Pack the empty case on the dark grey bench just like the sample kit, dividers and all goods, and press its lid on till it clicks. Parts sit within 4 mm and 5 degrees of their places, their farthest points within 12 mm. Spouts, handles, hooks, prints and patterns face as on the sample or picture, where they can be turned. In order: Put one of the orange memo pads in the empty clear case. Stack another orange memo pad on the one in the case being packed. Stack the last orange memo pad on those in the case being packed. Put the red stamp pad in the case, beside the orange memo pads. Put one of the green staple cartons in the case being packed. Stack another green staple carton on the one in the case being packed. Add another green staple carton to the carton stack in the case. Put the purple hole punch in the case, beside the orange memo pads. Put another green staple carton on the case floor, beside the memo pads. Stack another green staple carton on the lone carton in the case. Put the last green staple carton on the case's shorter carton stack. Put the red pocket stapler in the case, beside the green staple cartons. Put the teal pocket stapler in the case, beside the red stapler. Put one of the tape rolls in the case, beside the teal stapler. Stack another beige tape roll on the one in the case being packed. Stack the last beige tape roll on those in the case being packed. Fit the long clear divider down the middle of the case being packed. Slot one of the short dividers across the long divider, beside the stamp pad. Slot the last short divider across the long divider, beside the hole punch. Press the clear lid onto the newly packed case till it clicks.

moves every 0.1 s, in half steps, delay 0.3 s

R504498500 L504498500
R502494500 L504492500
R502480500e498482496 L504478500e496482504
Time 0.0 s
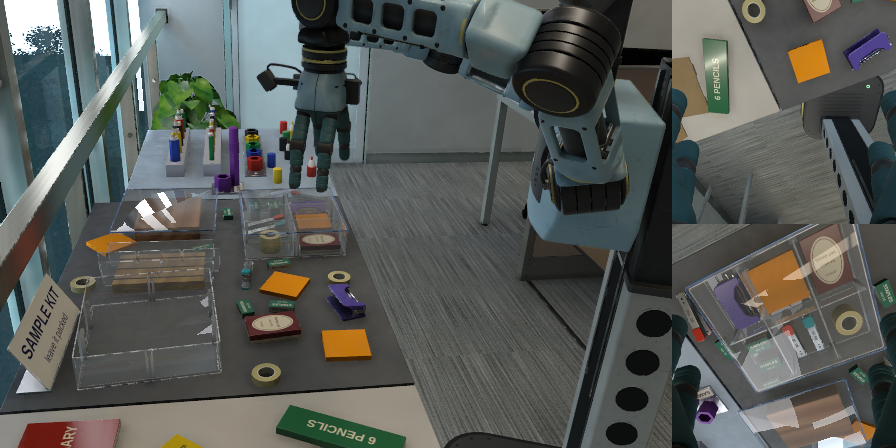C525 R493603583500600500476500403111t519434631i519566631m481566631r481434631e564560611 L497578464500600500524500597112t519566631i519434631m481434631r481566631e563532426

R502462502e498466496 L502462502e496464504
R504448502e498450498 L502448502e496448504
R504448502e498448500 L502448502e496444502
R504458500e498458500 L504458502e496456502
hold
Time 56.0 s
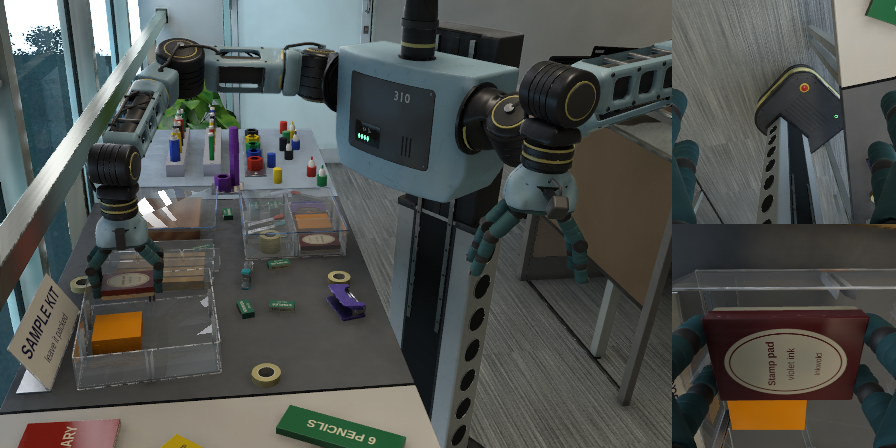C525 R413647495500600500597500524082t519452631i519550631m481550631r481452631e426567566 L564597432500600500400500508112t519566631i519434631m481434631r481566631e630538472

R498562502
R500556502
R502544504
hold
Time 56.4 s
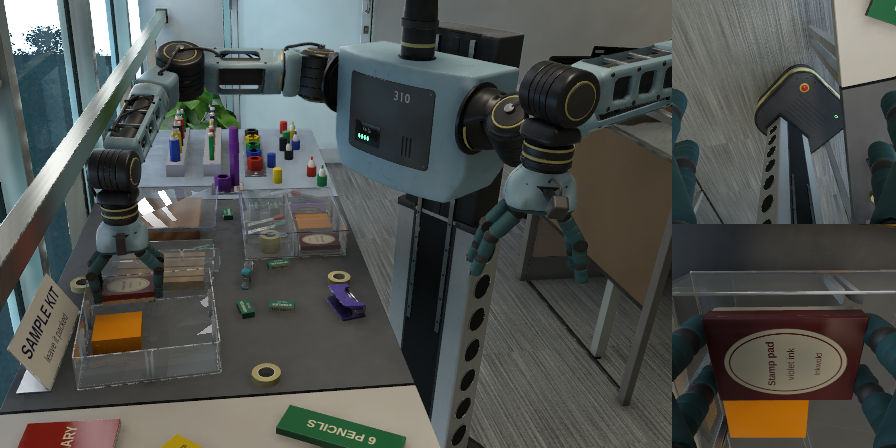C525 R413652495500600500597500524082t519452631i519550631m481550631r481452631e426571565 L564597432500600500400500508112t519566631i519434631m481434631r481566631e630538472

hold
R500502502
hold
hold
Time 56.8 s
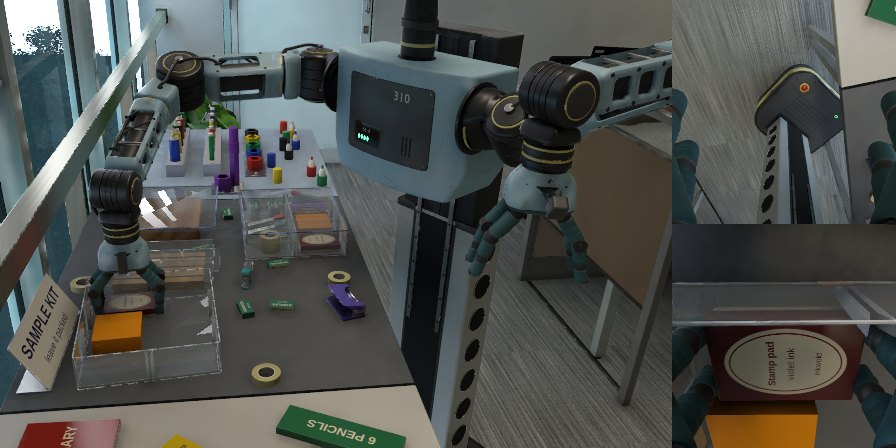C525 R413659495500600500597500524082t519452631i519550631m481550631r481452631e427573564 L564597432500600500400500508112t519566631i519434631m481434631r481566631e630538472

hold
Rt500506501i500490501m500491501r500508501
Rt500501500i500501500m500501500r500501500
Rt500498500i500502500m500502500r500498500
Rt500496500i500504500m500504500r500496500
Rt500496500i500503500m500503500r500496500
hold
Rt500498500i500501500m500499500
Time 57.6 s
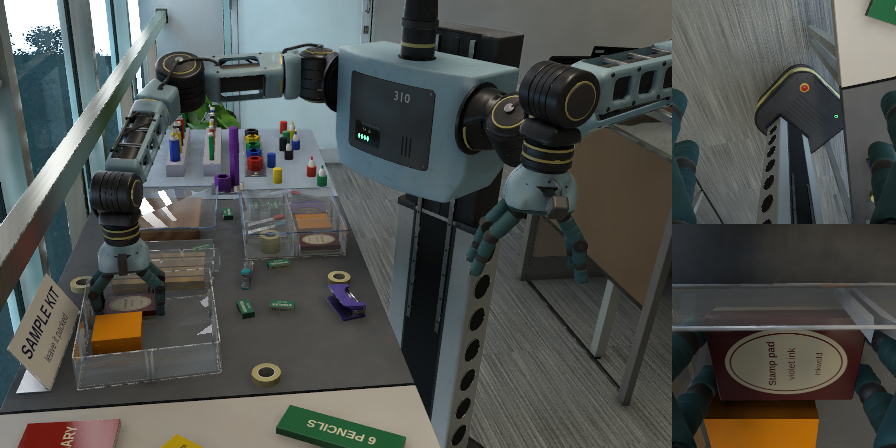C525 R413659495500600500597500524086t519450631i519553631m481553631r481450631e427574564 L564597432500600500400500508112t519566631i519434631m481434631r481566631e630538472

Rm500499500
R502498502500500502500r500499500
R502496502498500506500
R504492502497500514500
R504488504495500524500i500499500
R506484504492500534500e498468510
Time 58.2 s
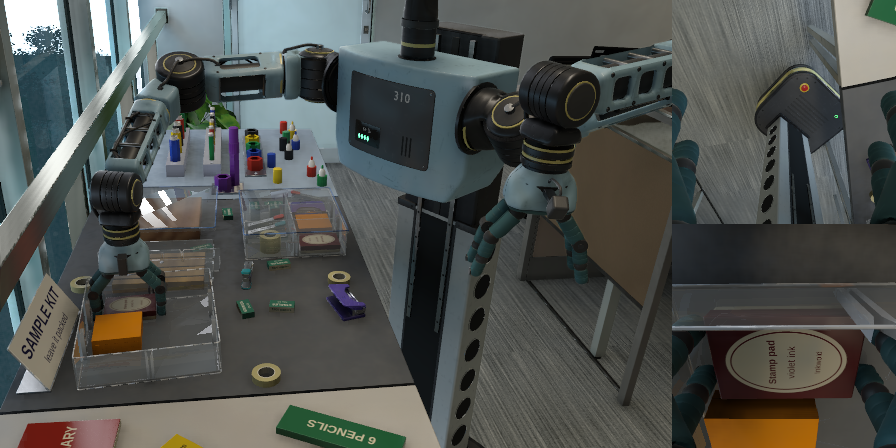C525 R413659495500600500597500524092t519446631i519555631m481554631r481447632e427573564 L564597432500600500400500508112t519566631i519434631m481434631r481566631e630538472

R508482504490500540500e497466512
R512480505488500541500e500464504
R514480505488500543500e502468500
R514480505488500541500e502476498
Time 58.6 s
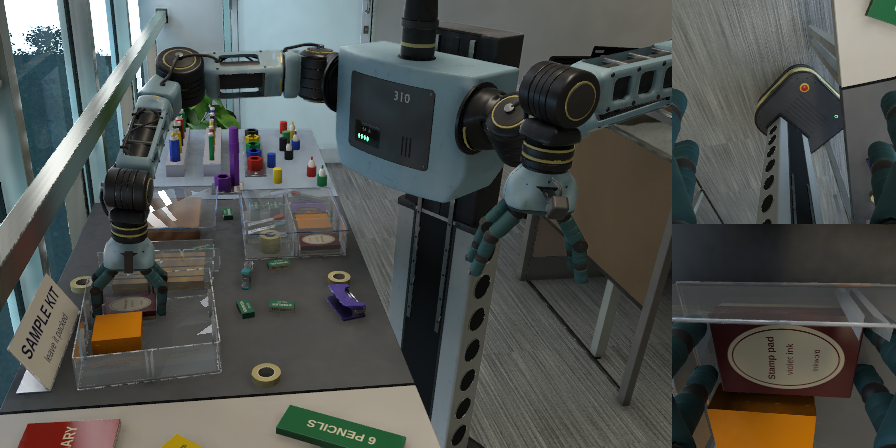C525 R413657495486599497596514524092t519446631i519554631m481554631r481446632e426569566 L564597432500600500400500508112t519566631i519434631m481434631r481566631e630537472

R514482505490500540500m500501500
R510484502490500534500
R506490502493500524500
R496492502495500514500
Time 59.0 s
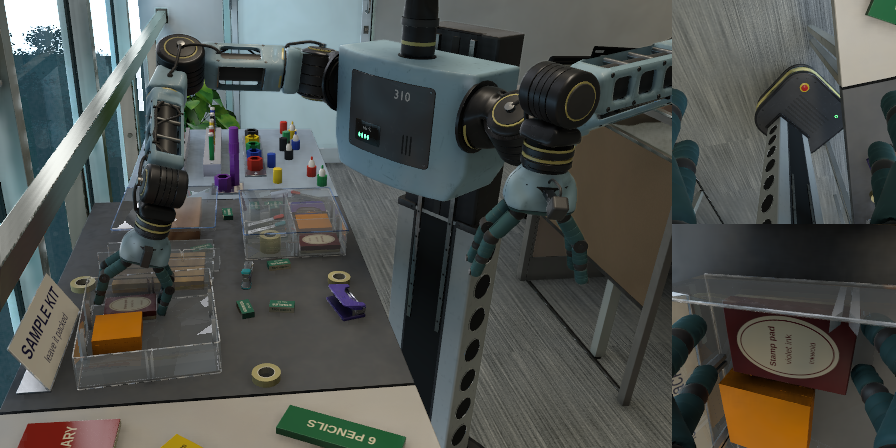C525 R415654495464593491590537522092t519446631i519554631m481554631r481446632e426565566 L564597432500600500400500508112t519566631i519434631m481434631r481566631e630538472

R486496501e498510504
R480498501e498512506
R476500501e498516508
R478500501e498514508
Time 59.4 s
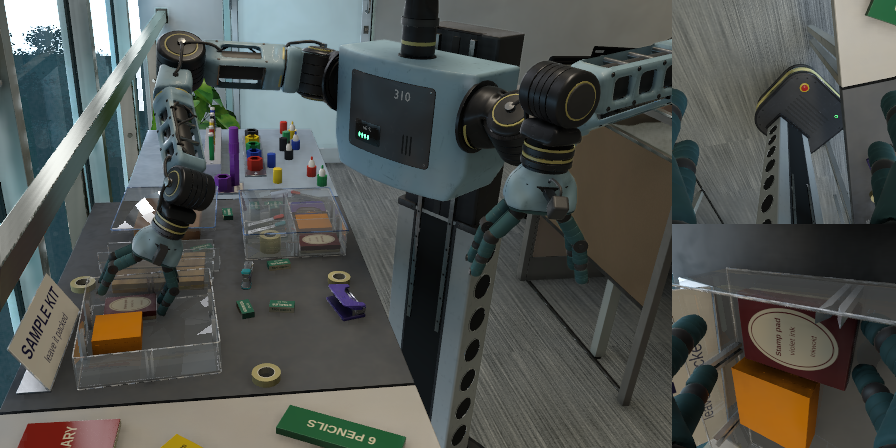C525 R415652495452587488585549521092t519446631i519554631m481555631r481446632e427564566 L564597432500600500400500508112t519566631i519434631m481434631r481566631e630537472

Re498512508
hold
hold
hold
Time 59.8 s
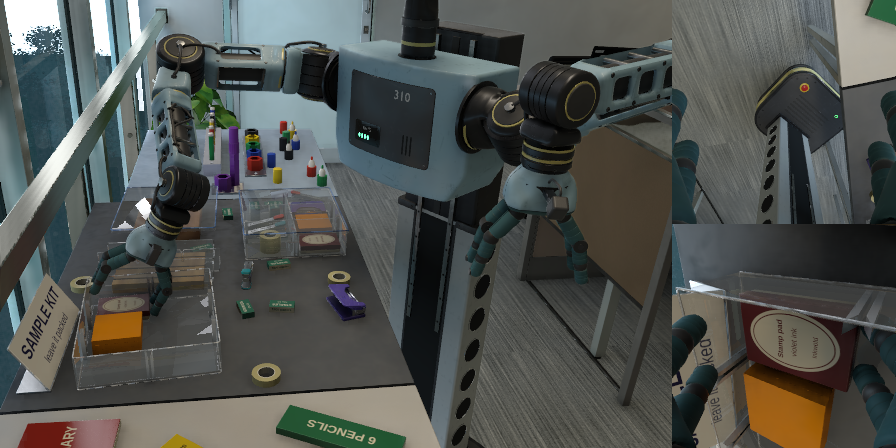C525 R411652495452587488584549521092t519446631i519554631m481555631r481446632e426567567 L564597432500600500400500508112t519566631i519434631m481434631r481566631e630538472

hold
R506494504
R510486504
R514468505502500494500
R512450505503500488500
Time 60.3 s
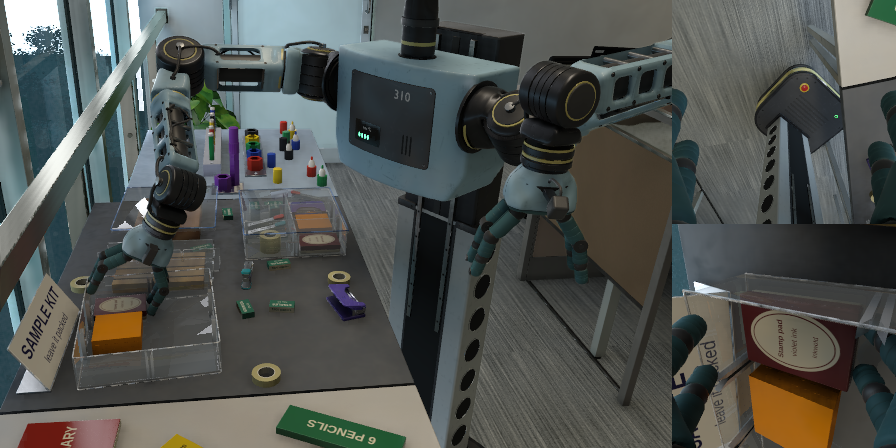C525 R411652495452587488584550521092t519446631i519554631m481555631r481446632e426567568 L564597432500600500400500508112t519566631i519434631m481434631r481566631e630538472

R510428504505500478500
R506410504507500472500
R502392502510500464500
R500380502510500460500
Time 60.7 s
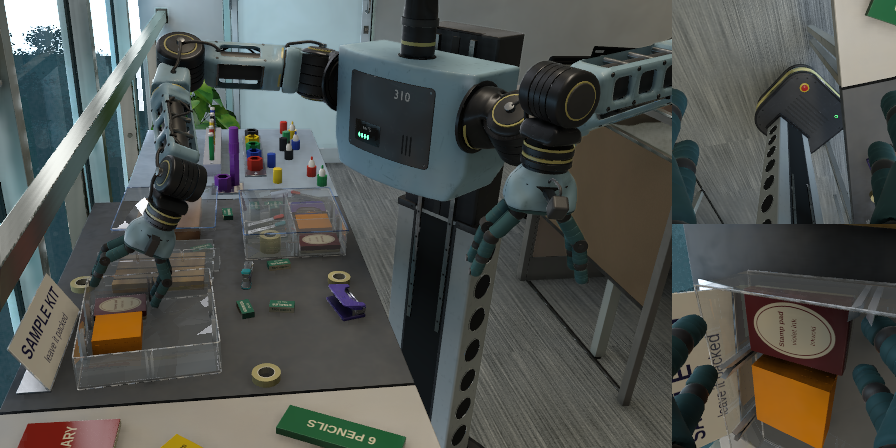C525 R413646495456589489587545521092t519446631i519554631m481555631r481446632e426564570 L564597432500600500400500508112t519566631i519434631m481434631r481566631e630538472

R498378500510500460500e506460510
R498388500508500464500e506466500
R500412500505500472500e506472496
R502438502505500480500
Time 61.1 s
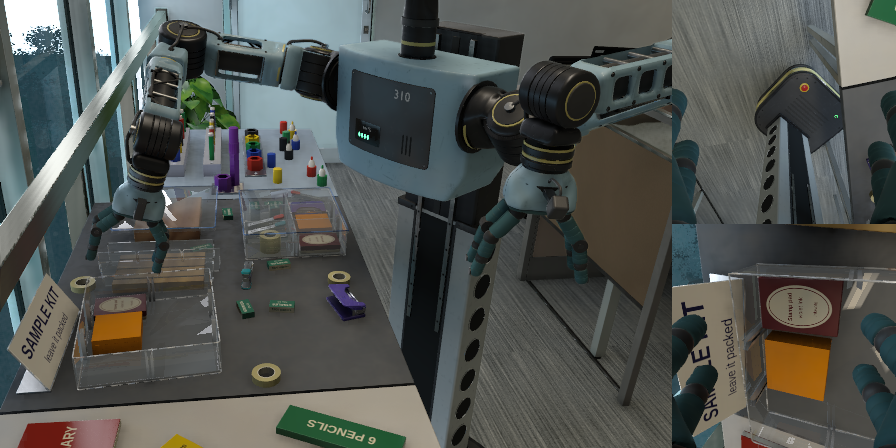C525 R413629496474596494594526523092t519446631i519554631m481555631r481446632e426558574 L564597432500600500400500508112t519566631i519434631m481434631r481566631e630538472

R502464502
R500482502
R500492502500500498500
hold
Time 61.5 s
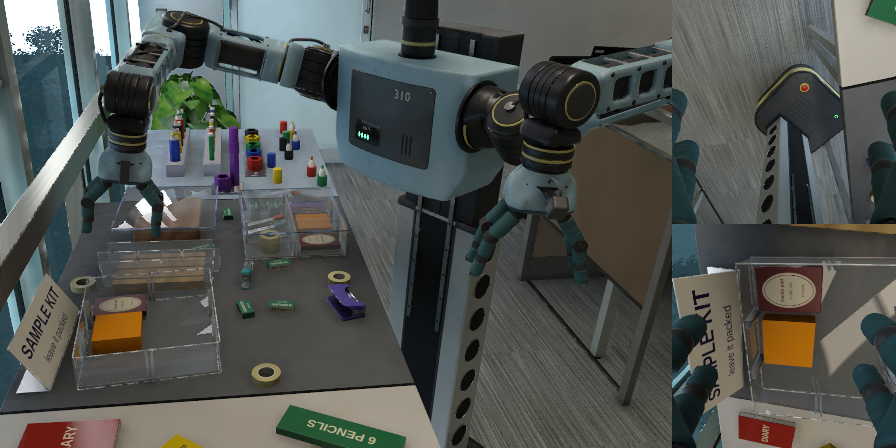C525 R413617496487599497596513523092t519446631i519554631m481555631r481446632e427555574 L564597432500600500400500508112t519566631i519434631m481434631r481566631e630537472

hold
hold
B498504500
B493515499
B487528498
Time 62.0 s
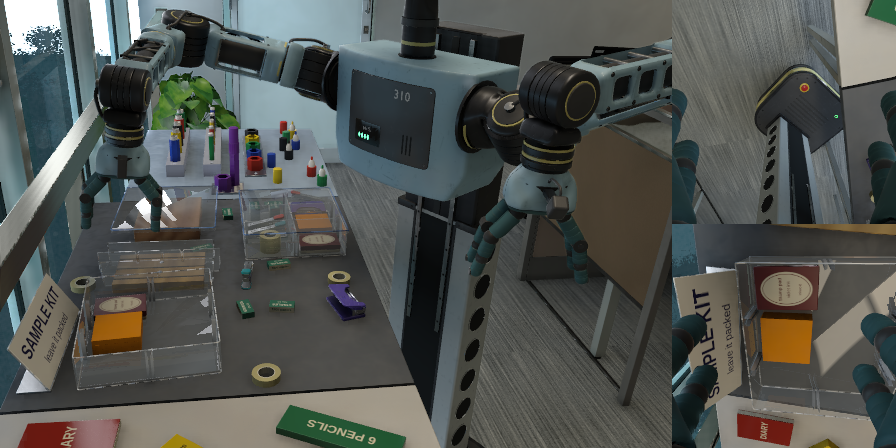C525 R413616496488599497596512523092t519446631i519554631m481555631r481446632e427554574 L564597432500600500400500508112t519566631i519434631m481434631r481566631e630537472

B485534498
B487530499
B493516500
L490498506500500498500
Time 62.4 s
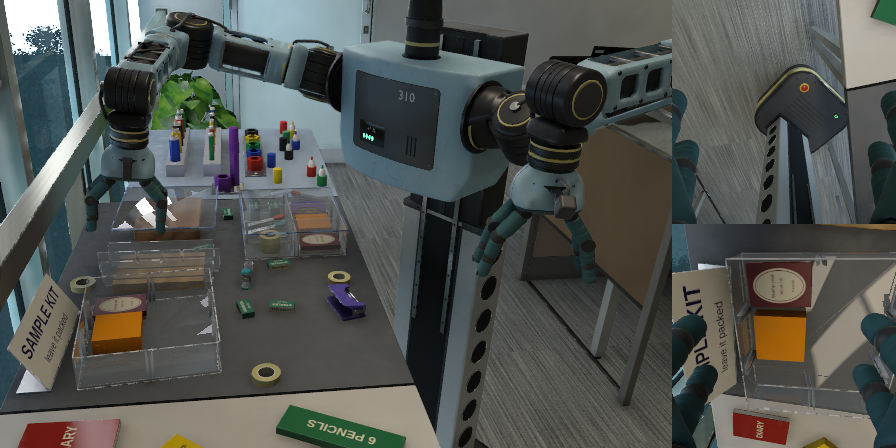C525 R420617494489599496597512523092t519446631i519554631m481555631r481446632e437554570 L570597430500600499400500508112t519566631i519434631m481434631r481566631e639538468

hold
hold
hold
hold
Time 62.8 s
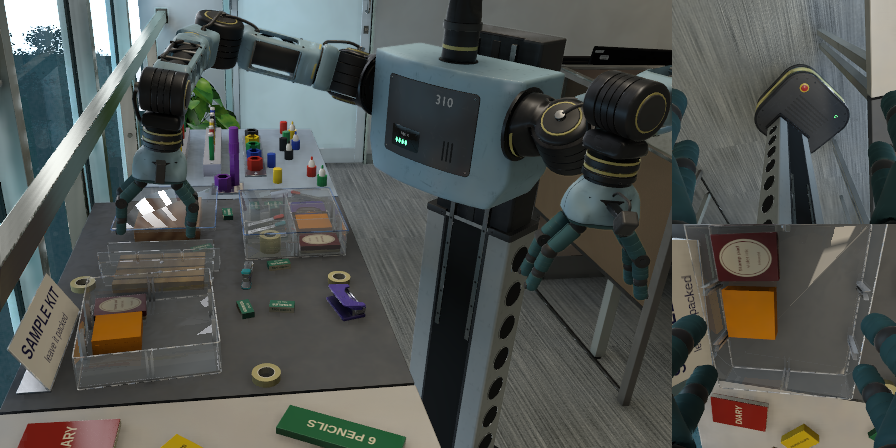C525 R428616490488599497596513523092t519446631i519554631m481555631r481446632e441555569 L578598426499600500400499508112t519566631i519434631m481434631r481566631e643537465

hold
hold
hold
hold
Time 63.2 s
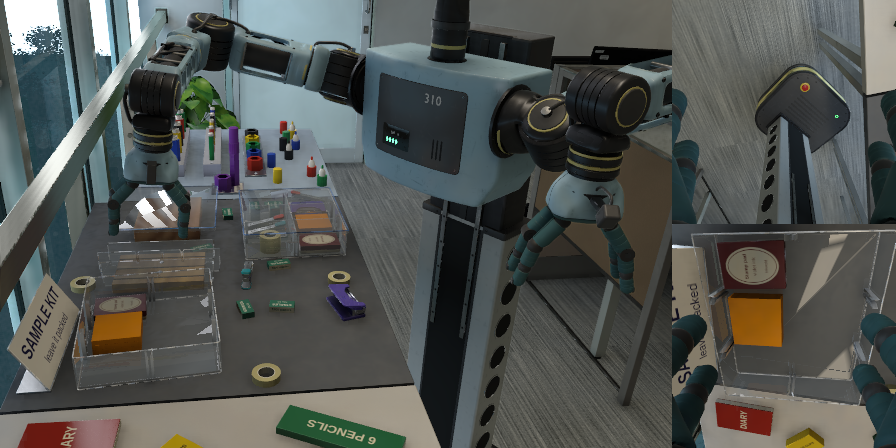C525 R427616491488599497597513523092t519446631i519554631m481555631r481446632e441554569 L577598427500600500400500508112t519566631i519434631m481434631r481566631e643537466

hold
hold
R503502514t500505500i500495500m500496500r500503500
R502508532t500512500i500488500m500488500r500511500
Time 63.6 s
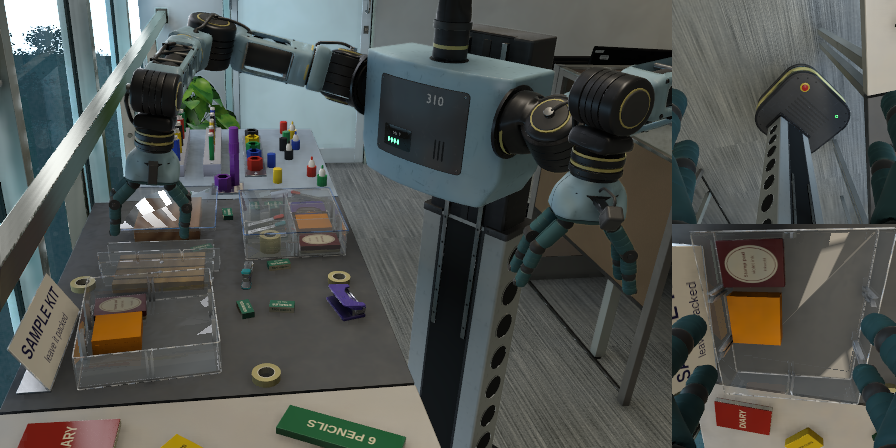C525 R426616491488599497597512523092t519446631i519554631m481555631r481446632e441554569 L577597427500600500400500508112t519566631i519434631m481434631r481566631e643537466

R501516566500502502500t500512500i500488500
R501524598t500512500i500488500m500489500r500510500
R504532632500504504500t500511500i500488500m500489500r500510500
R506538655500504504500t500505500i500495500m500489500r500511500
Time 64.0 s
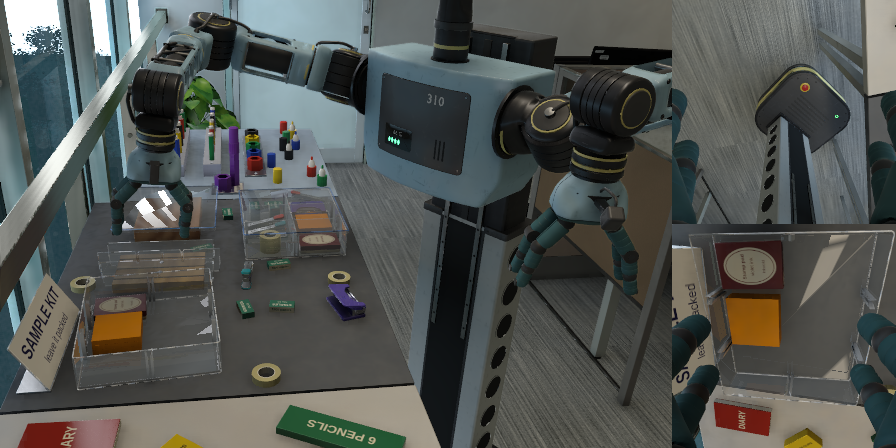C525 R427617493488599497597513523078t519454631i519548631m481549631r481452632e440555572 L577598427500600500400500508112t519566631i519434631m481434631r481566631e643537466

R508542667500504506500t500505500i500495500m500495500r500504500
R508544671500504504500i500496500m500495500r500504500
R508544673500504504500r500503499
R508544673502504504500t500506499i500490499m500490499r500510499
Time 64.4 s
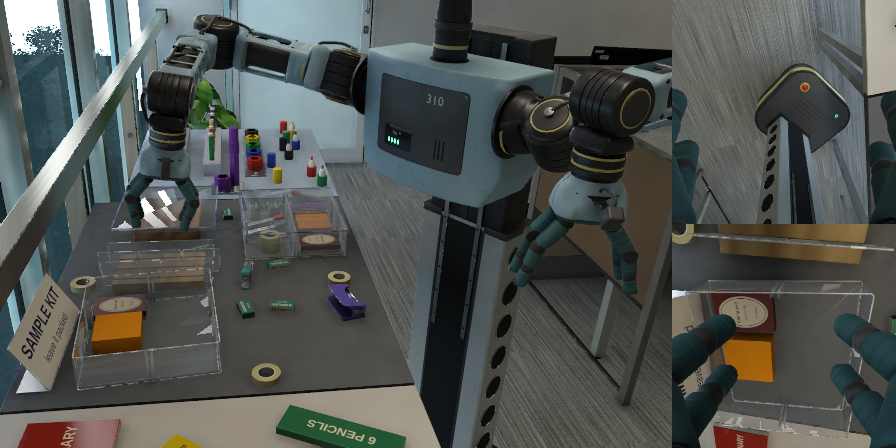C525 R427622513485599496597515521056t519464631i519537631m481536631r481463632e442560594 L577597427500600500400500508112t519566631i519434631m481434631r481566631e643537466

R509544675502506504500t500502499i500497499m500497499r500503499
R509544675502506506500t500499500i500501500m500501500r500500499e635580637
R510544673r500497500e654580622
R510544673502504506500
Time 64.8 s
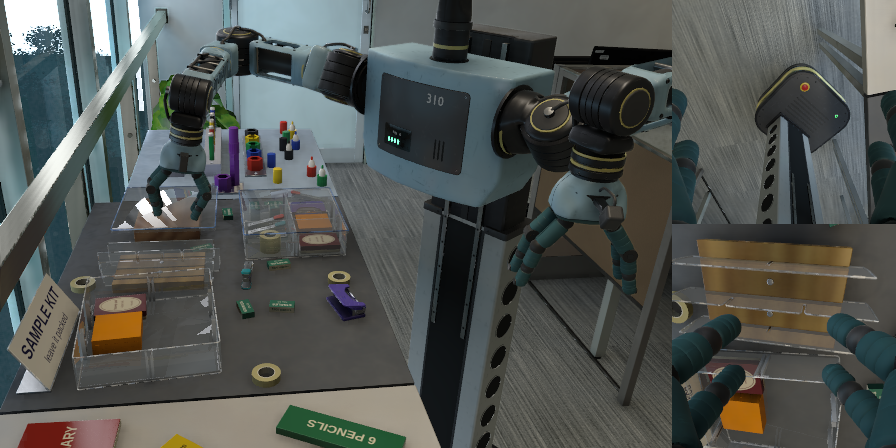C525 R428629540482598496597518519045t519469631i519530631m481531631r481469631e454571620 L577597427500600500400500508112t519566631i519434631m481434631r481566631e643537465

R510546673502504504500m500501500
R510546673502506504500e673538559
R508542663502506504500
R507538647502504504500e631488528
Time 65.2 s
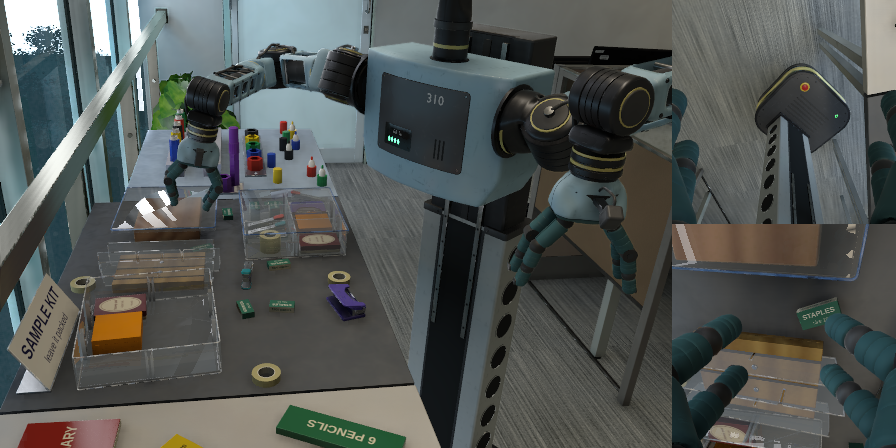C525 R429635566479598495596521516049t519467631i519533631m481533631r481467631e480582638 L577597427500600500400500508112t519566631i519434631m481434631r481566631e643537465

R504528614502502504500e589464518
R504520582502502504500e554454511
R502510548e530462507
hold
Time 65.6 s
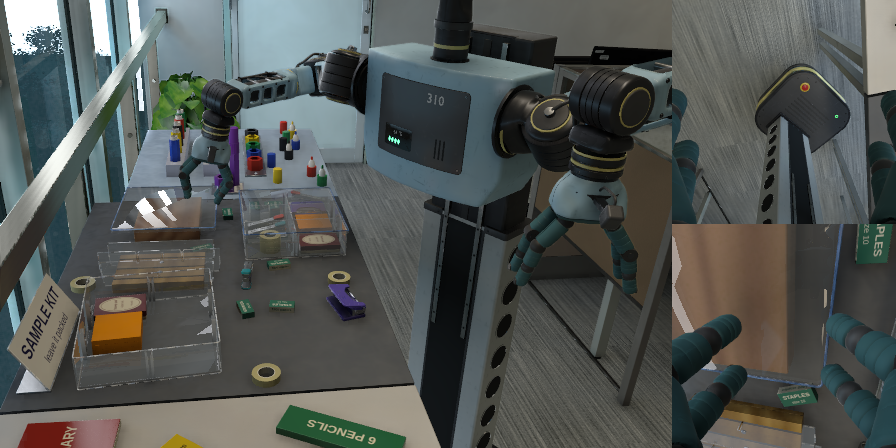C525 R430642591477597495596523514050t519467631i519533631m481533631r481467631e502583643 L577597427500600500400500508112t519566631i519434631m481434631r481566631e643537465

hold
hold
hold
hold
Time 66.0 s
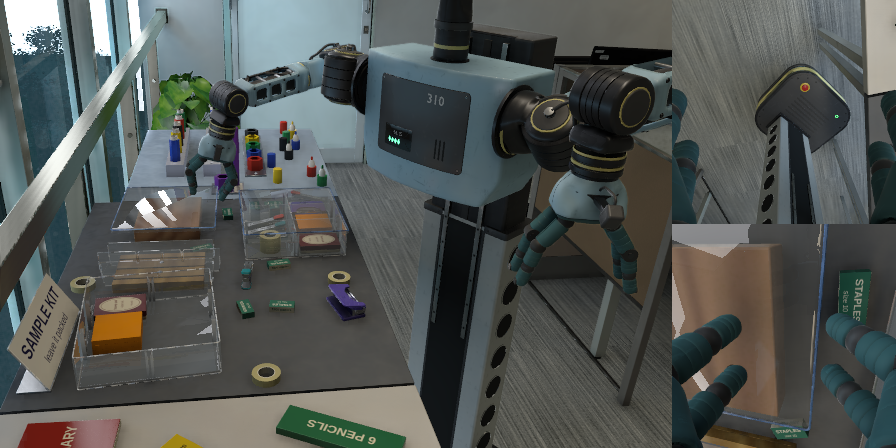C525 R430644599476597496596524514050t519467631i519533631m481533631r481467631e505578644 L577597427500600500400500508112t519566631i519434631m481434631r481566631e643537465

hold
hold
R500500498
R500500496
hold
R500500498
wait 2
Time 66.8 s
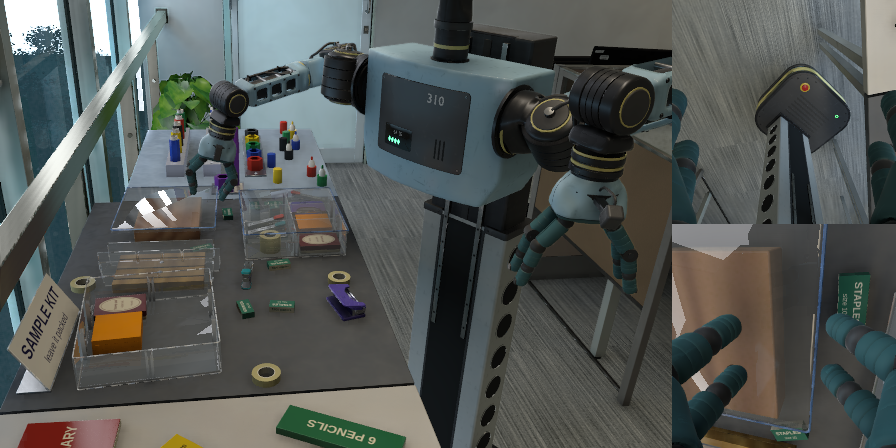C525 R430644598476597496596524513050t519467631i519533631m481533631r481467631e505578644 L577597427500600500400500508112t519566631i519434631m481434631r481566631e643537465

R500514500e490488500
R498526502e486478501
R498540502
R496542502
R488534499
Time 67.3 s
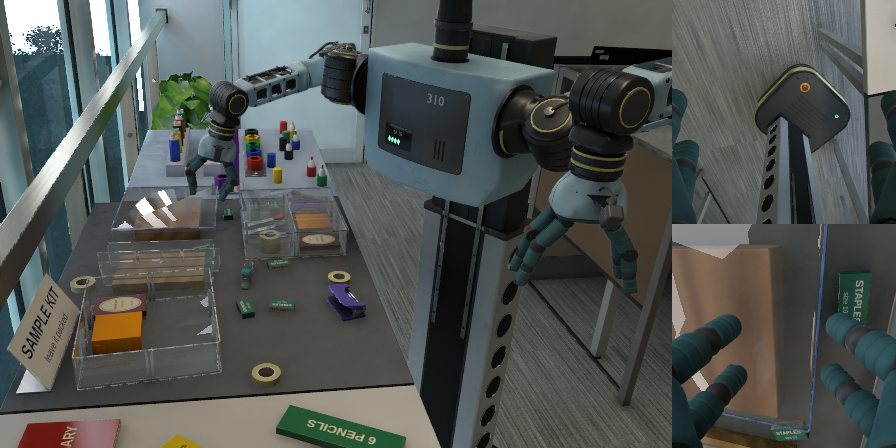C525 R430645598476597496596524513050t519467631i519533631m481533631r481467631e504577644 L577597427500600500400500508112t519566631i519434631m481434631r481566631e643537465

R478520497
R470508497
R464502494
R464500496
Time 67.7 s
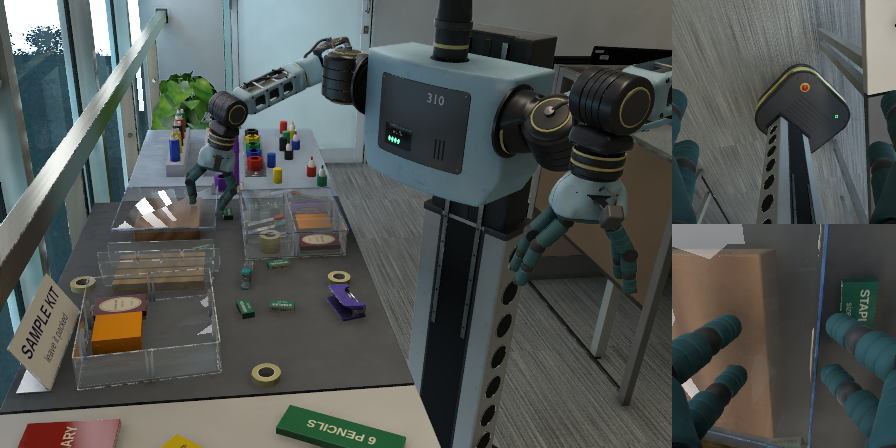C525 R429651598476597496596524514050t519467631i519533631m481533631r481467631e500575644 L577597427500600500400500508112t519566631i519434631m481434631r481566631e643537465

R468498494
R478498497
R488498499502500500500
hold
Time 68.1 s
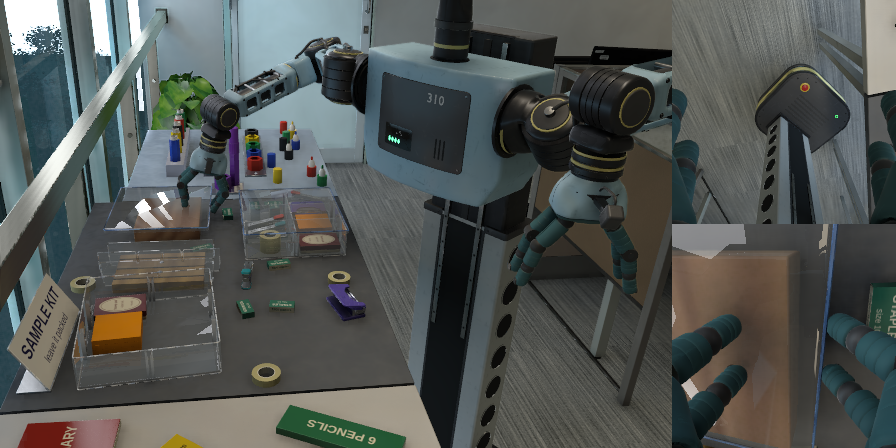C525 R424652598476597496596524513050t519467631i519533631m481533631r481467631e495576643 L577597427500600500400500508112t519566631i519434631m481434631r481566631e643537465

R500500500
hold
hold
R504498500
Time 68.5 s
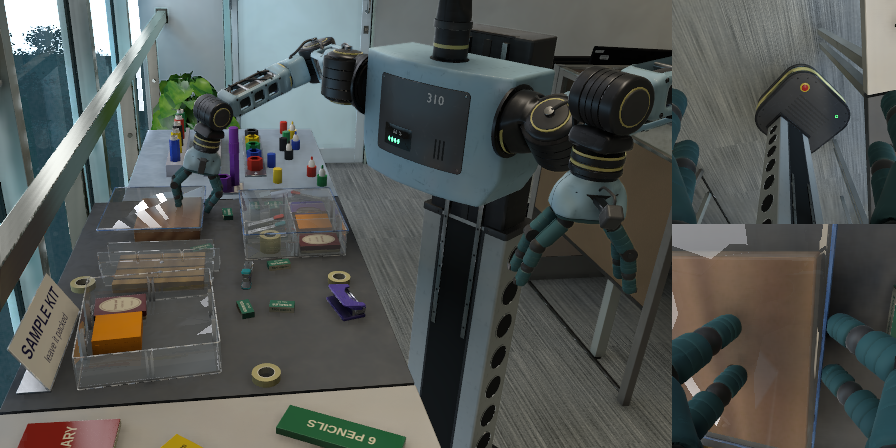C525 R422651598476597497596524514050t519467631i519533631m481533631r481467631e493575643 L577597427500600500400500508112t519566631i519434631m481434631r481566631e643537465

R508492500
R510480502e516502503
R508470500e516502503
R504466500e514502503
R502470500e512504503
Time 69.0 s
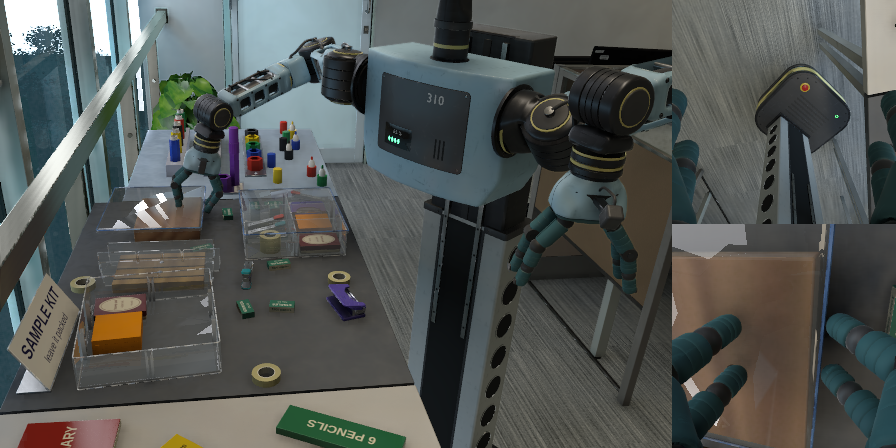C525 R422651598476597497596524514050t519467631i519533631m481533631r481467631e494575643 L577597427500600500400500508112t519566631i519434631m481434631r481566631e643537465

R502480500e506504500
Re504502500
R500496500
hold
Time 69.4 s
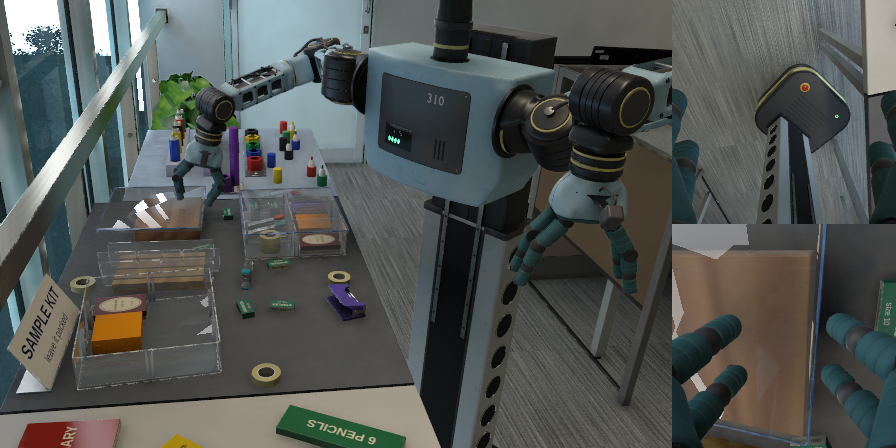C525 R423646598476597497596524514050t519467631i519533631m481533631r481467631e496576643 L577597427500600500400500508112t519566631i519434631m481434631r481566631e643537465

hold
R502500492498506498500t500506500i500494500m500494500r500506500
R507500484496514496500t500501500i500498500m500498500r500502500
R514500465494530494500t500505499i500492499m500492499r500508499
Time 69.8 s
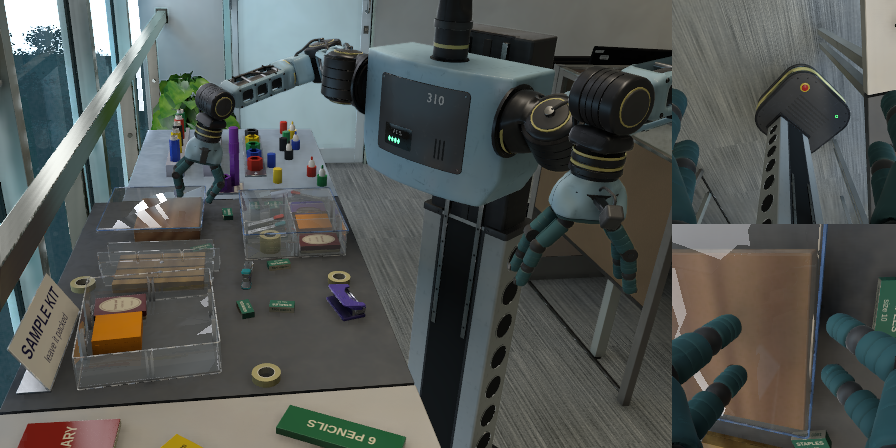C525 R423645598476597497596524514050t519467631i519533631m481533631r481467631e496576643 L577597427500600500400500508112t519566631i519434631m481434631r481566631e643537465

R521502447493544490500t500505500i500495500m500495500r500505500
R528504427491560486500i500495500m500495500
R532506413489572483500t500504500i500496500m500496500r500504500e435512481
R535506406489580481500t500501500i500498500m500498500r500501500e425514474
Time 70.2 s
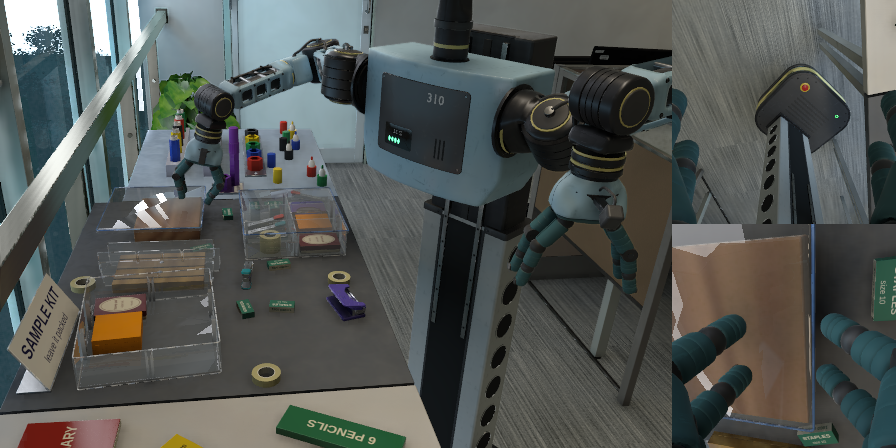C525 R425646593479598497598521501039t519472631i519527631m481527631r481473631e494576643 L577597427500600500400500508112t519566631i519434631m481434631r481566631e643537465

R537506402489584481500t500505498i500492498m500492498r500508498
R537506400491586482500t500502500i500498500m500498500r500502500
R537506402493586482500t500503499i500495499m500495499r500505499
R534506410497580482500t500500501i500501501m500502501r500499501
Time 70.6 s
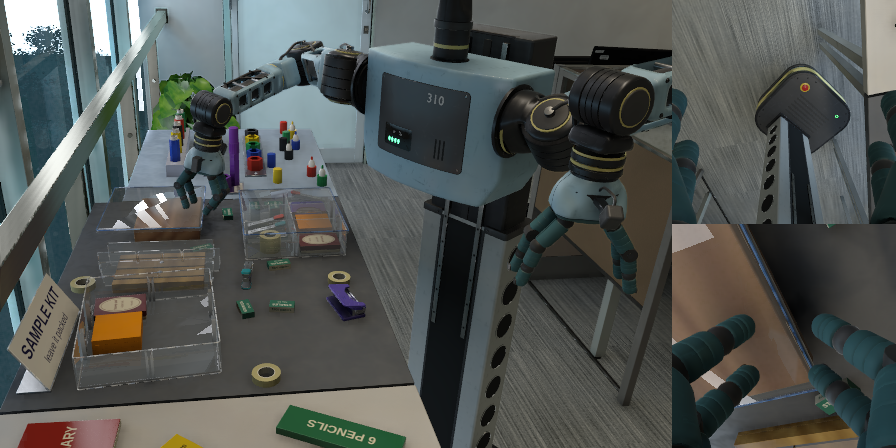C525 R430647579487599499591511461031t519476631i519523631m481523631r481476630e483578639 L577597427500600500400500508112t519566631i519434631m481434631r481566631e643537465

R532504421499570484500t500502500i500495499m500495499r500504499
R525502439499554488500t500498501i500501501m500501501r500498501
R518502459498538492500t500499501i500502501m500502501
R511500477
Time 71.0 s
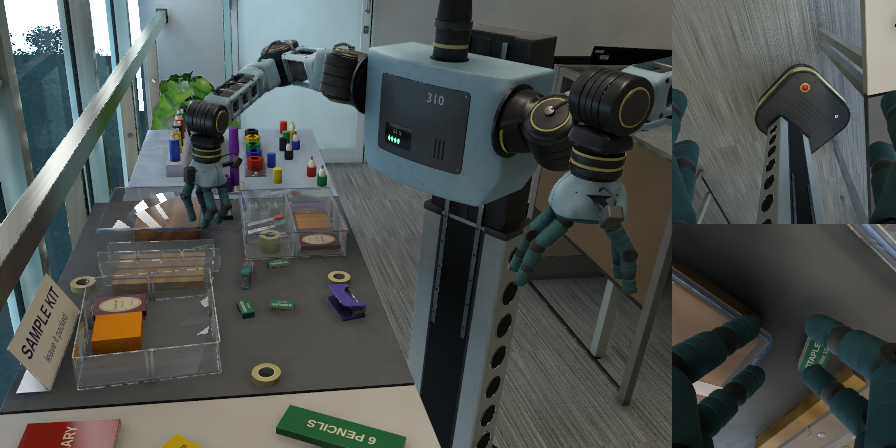C525 R435648565496600500566503425026t519478630i519520630m481520630r481479630e469576632 L577597427500600500400500508112t519566631i519434631m481434631r481566631e643537465

hold
Ri500501500m500501500
hold
hold
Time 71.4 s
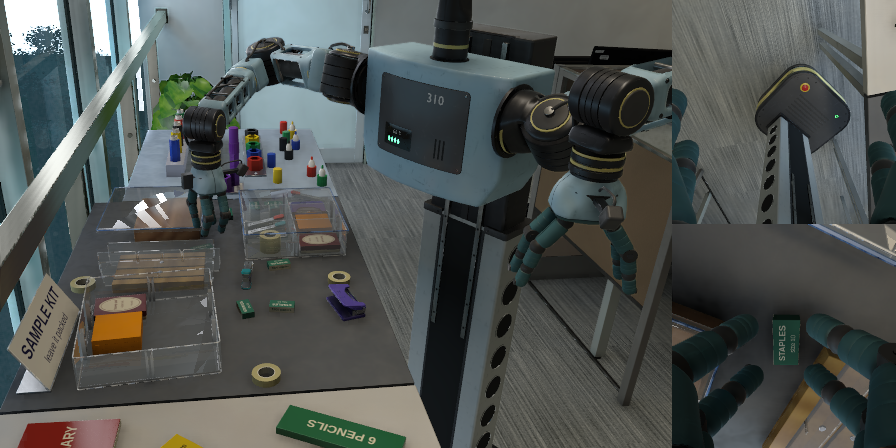C525 R438648559500600500553500415028t519477631i519522631m481522631r481478631e464575629 L577597427500600500400500508112t519566631i519434631m481434631r481566631e643537465

R500512502
R500528502
R502546502
R502558502
R502554502
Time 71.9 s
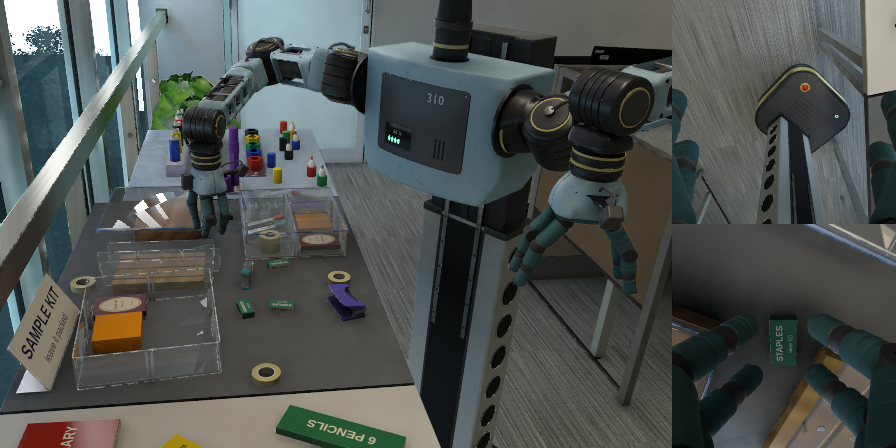C525 R438650559500600500553500415028t519477631i519522631m481522631r481478631e463575628 L577597427500600500400500508112t519566631i519434631m481434631r481566631e643537465

R502542502
R502526500500502500500
R502512500
hold
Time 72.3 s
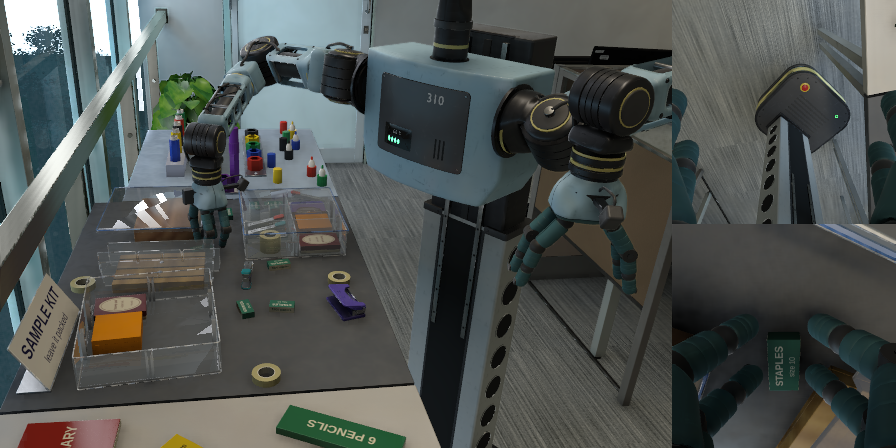C525 R438658559500600500553500415028t519477631i519522631m481522631r481478631e461574626 L577597427500600500400500508112t519566631i519434631m481434631r481566631e643537465

hold
Rt500506500i500495500m500495500r500505500
hold
Rt500506500i500495500m500495500
Rt500506500i500495500m500495500r500505500
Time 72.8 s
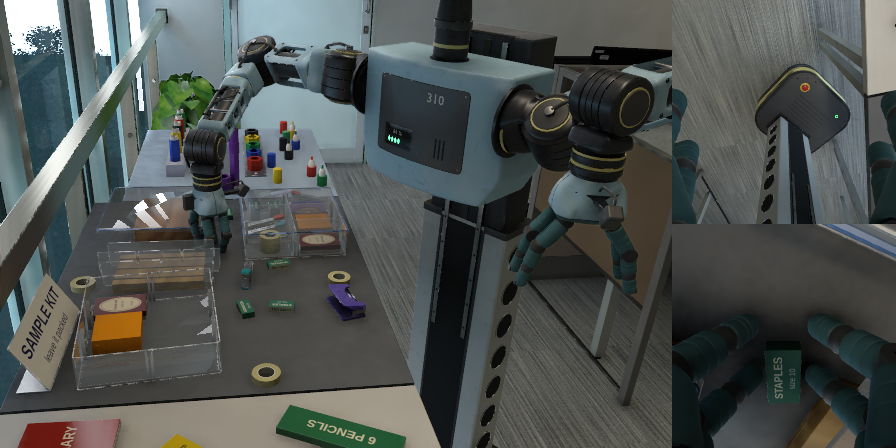C525 R438659559500600500553500415027t519478631i519521631m481521631r481478631e460574625 L577597427500600500400500508112t519566631i519434631m481434631r481566631e643537465

Rt500506500i500495500m500499500r500499500
Rt500506500i500495500r500499500
Rt500506500i500495500
Rt500506500i500495500r500501500
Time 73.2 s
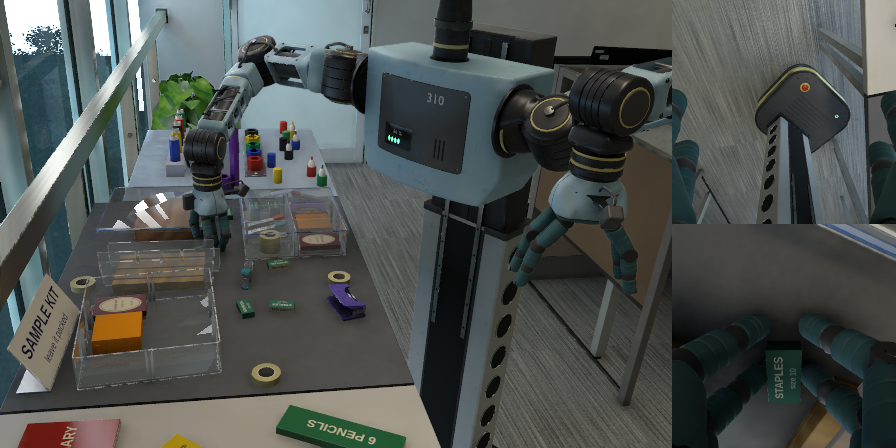C525 R438659559500600500553500415013t519486632i519515631m481518632r481481631e460574626 L577597427500600500400500508112t519566631i519434631m481434631r481566631e643537465

Rt500506500i500495500
Ri500495500
Ri500495500
Rt500504498i500496498m500494498r500506498
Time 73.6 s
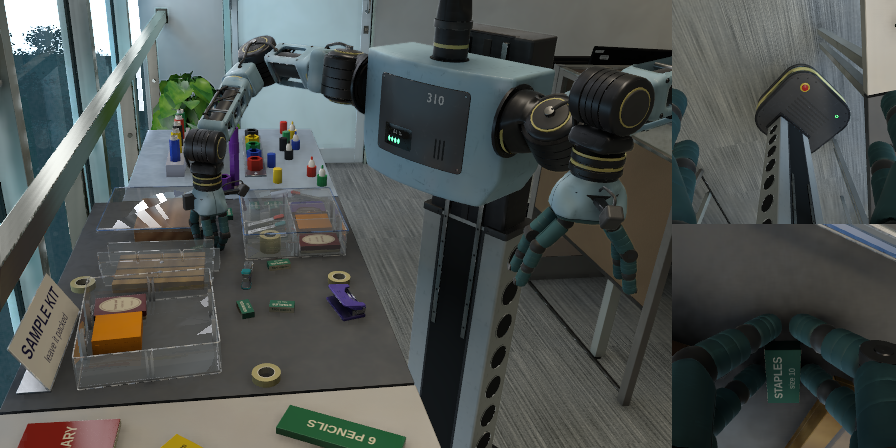C525 R438659559500600500553500415001t519493632i519510631m481518632r481480631e460574626 L577597427500600500400500508112t519566631i519434631m481434631r481566631e643537465

R500500500t500508496i500490495m500487496r500512496
R500490500t500512494i500484491m500481493r500519493
R500474502t500512494i500484491m500481492r500519493
R502450502t500511494
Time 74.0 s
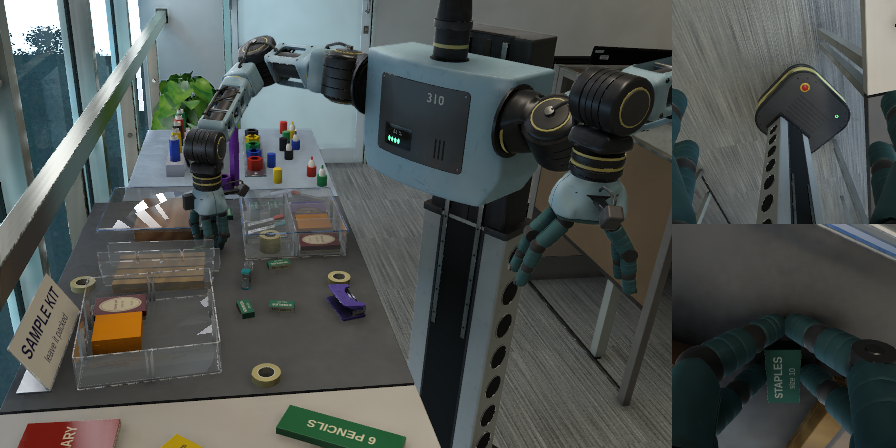C525 R438659559500600500553500415000t519495631i519507631m481517631r481482631e460574625 L577597427500600500400500508112t519566631i519434631m481434631r481566631e643537465

R502430500
R502416492500496500500t500505498i500493497m500491497r500509497
R501416482500492500500t500501499i500498498m500496498r500504498
R502432462500484500500
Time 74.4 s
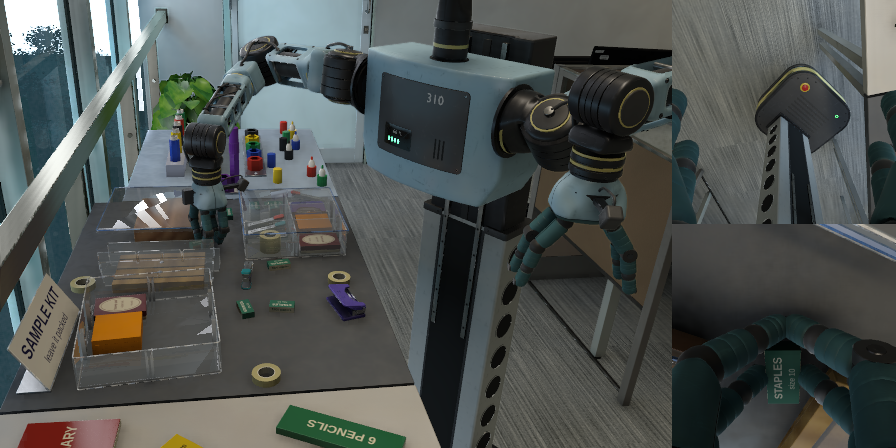C525 R438653559500600500553500415000t519496630i519507630m481516631r481482631e462574627 L577597427500600500400500508112t519566631i519434631m481434631r481566631e643537465

R503454438500476500500t500501499
R502476410500466500500i500497499
R504488388500458500500m500495499
R502494368500450500500
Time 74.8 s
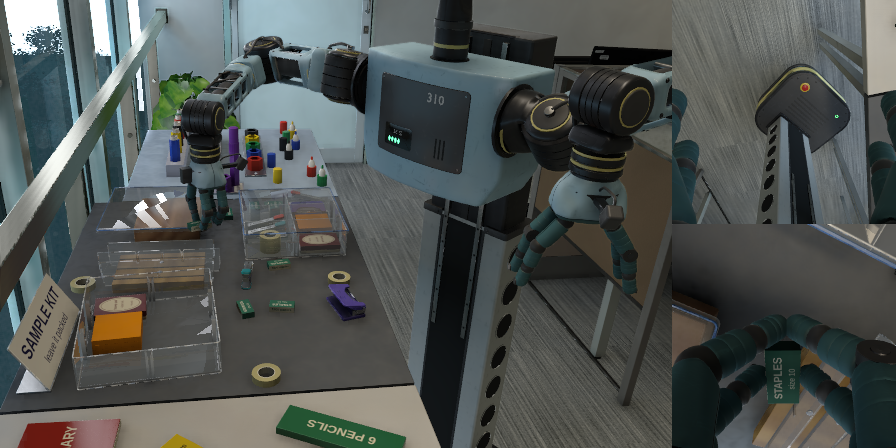C525 R438642554500600500558500419000t519495630i519508630m481517631r481482631e460573626 L577597427500600500400500508112t519566631i519434631m481434631r481566631e643537465

R505498356500444500500
R505500350498442500500r500505499e431474354
R507500348498440500500
R505498348498440500500
